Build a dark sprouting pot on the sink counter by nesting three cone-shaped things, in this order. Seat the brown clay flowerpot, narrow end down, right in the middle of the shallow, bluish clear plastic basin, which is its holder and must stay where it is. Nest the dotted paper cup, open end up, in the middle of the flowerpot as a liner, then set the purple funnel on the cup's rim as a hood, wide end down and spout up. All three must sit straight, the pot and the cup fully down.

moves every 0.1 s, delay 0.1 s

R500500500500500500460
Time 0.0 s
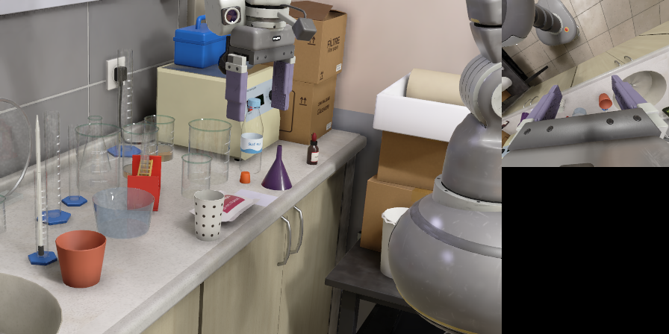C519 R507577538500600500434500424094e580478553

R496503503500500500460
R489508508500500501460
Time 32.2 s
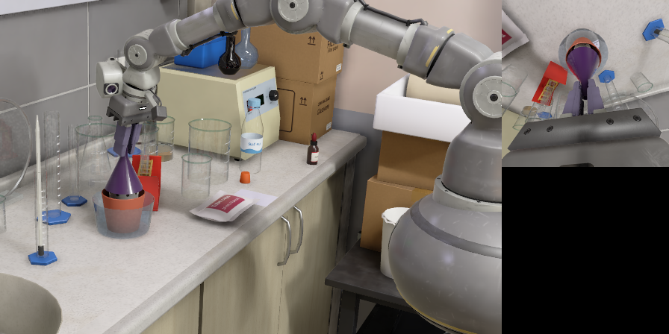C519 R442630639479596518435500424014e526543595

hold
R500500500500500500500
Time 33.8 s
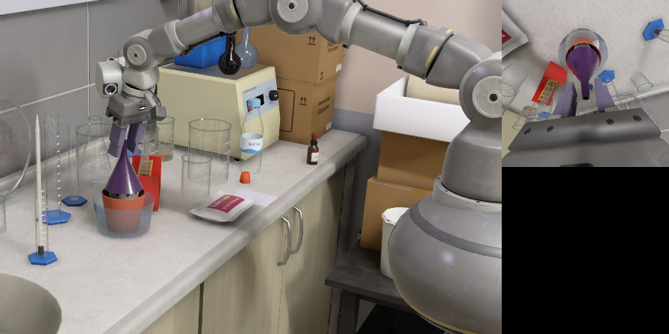C519 R441630639479596518435500424036e526543595

hold
R501492499
R502483499
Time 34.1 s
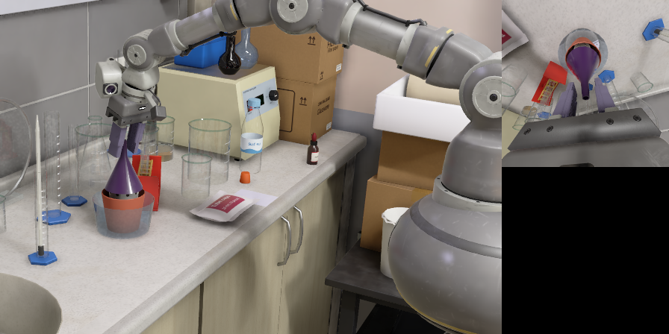C519 R441630639479596518435500424036e526543595

R506468496
R511459492
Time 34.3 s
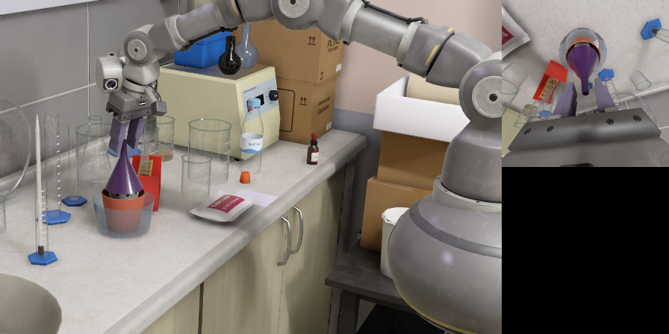C519 R442624638479596518435500424036e527539595

R517456485
R522462481
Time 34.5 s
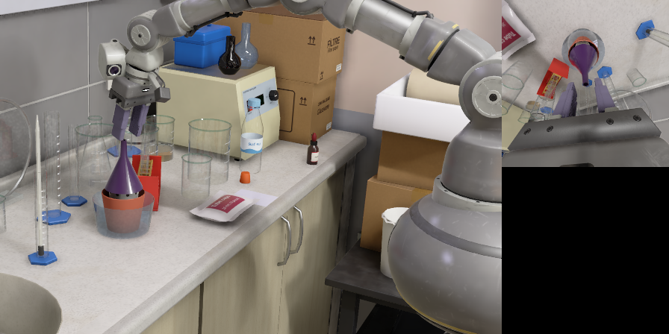C519 R444618637478596518435500424036e528534594

R520473482
R516483487
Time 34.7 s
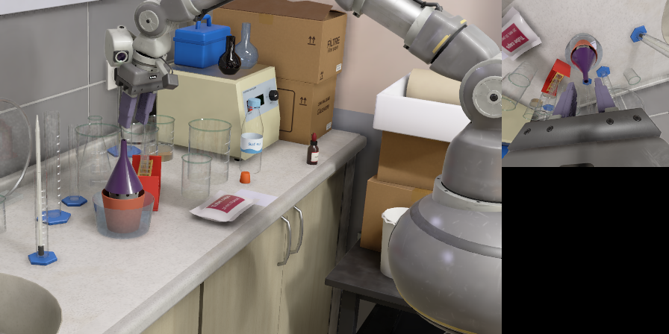C519 R448611633478596518435500424036e532525592

R509492493
hold
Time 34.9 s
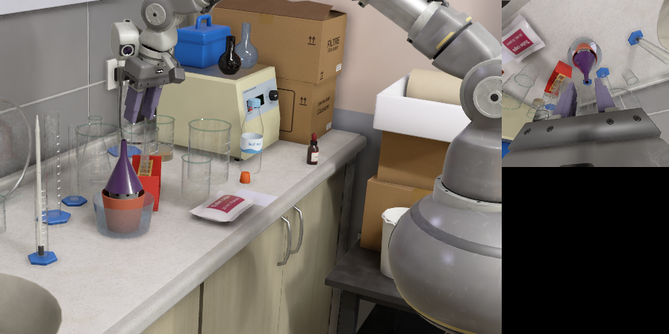C519 R451608631478596518435500424036e534519590

hold
hold
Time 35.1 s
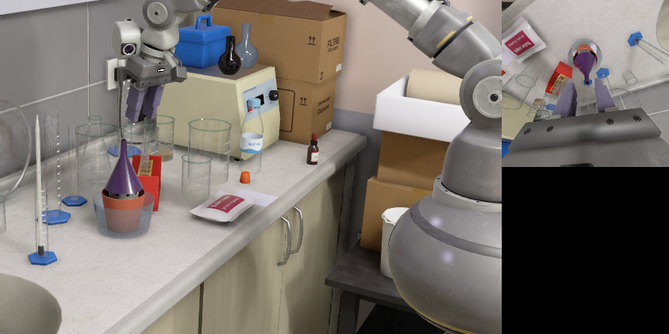C519 R451608631479596518435500424036e535518589

hold
hold
